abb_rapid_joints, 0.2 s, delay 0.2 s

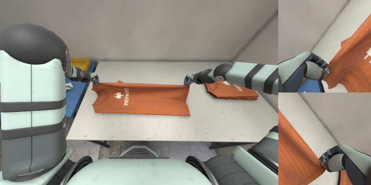R joints 141 47 22 107 32 6 -38, 544 -324 122, 0 0 -100, 100 -2 0, 0, tips 10 43 100, 18 47 105, 2 51 106, -10 44 102. L joints 136 -7 -30 106 -31 5 -2, 555 291 124, -1 1 -100, -100 2 1, 1, tips 13 -36 102, 16 -51 105, 4 -49 105, -11 -46 103. Torso joints 685. Base. Head 0 54. Camera 128 -1 608, 59 0 -81, 0 -100 0
T_ROB_R: MoveAbsJ [141.0,46.5,21.5,107.1,31.9,5.7,-37.6], vmax, fine, tool0;
T_ROB_R: g_MoveTo 0.0;
T_ROB_R: Set_thumb [9.7,43.2,99.9];
T_ROB_R: Set_index [18.5,46.9,104.6];
T_ROB_R: Set_middle [1.7,50.9,105.8];
T_ROB_R: Set_ring [-10.2,44.4,102.2];
T_ROB_L: MoveAbsJ [135.8,-7.0,-29.9,106.0,-30.9,4.9,-2.2], vmax, fine, tool0;
T_ROB_L: g_MoveTo 1.0;
T_ROB_L: Set_thumb [13.3,-36.2,102.4];
T_ROB_L: Set_index [16.4,-50.8,105.4];
T_ROB_L: Set_middle [3.7,-48.8,104.6];
T_ROB_L: Set_ring [-10.7,-45.8,102.8];
Set_torso [684.9];
Set_base [0.0,0.0,0.0];
Set_head [0.0,53.9];

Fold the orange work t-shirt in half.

T_ROB_R: MoveAbsJ [151.6,50.4,20.0,115.0,38.5,4.7,-36.7], vmax, fine, tool0;
T_ROB_R: Set_thumb [16.1,61.3,89.0];
T_ROB_R: Set_index [16.9,31.5,97.4];
T_ROB_R: Set_middle [3.5,39.8,101.0];
T_ROB_R: Set_ring [-10.1,44.1,101.6];
T_ROB_L: MoveAbsJ [144.0,-8.8,-32.1,114.8,-33.3,3.5,-5.7], vmax, fine, tool0;
T_ROB_L: g_MoveTo 0.0;
T_ROB_L: Set_thumb [17.0,-61.1,88.3];
T_ROB_L: Set_index [16.4,-32.6,97.9];
T_ROB_L: Set_middle [4.0,-41.2,101.3];
T_ROB_L: Set_ring [-10.6,-44.6,102.4];
Set_torso [686.3];
